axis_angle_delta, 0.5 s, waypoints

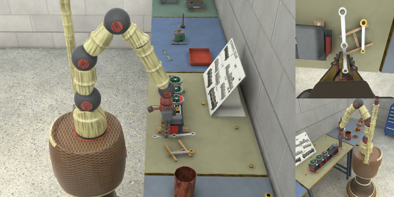R 412 -34 83, 0 0 -100, -5 -100 0, 12. Base. Camera 135 -1421 1345, 11 80 -59, 99 -14 -1

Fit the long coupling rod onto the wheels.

position: 1.2 4.0 10.8; rotation: -0.01 -0.01 1.00 10.0; gripper: 0.0
base: 0.0 0.0 0.0
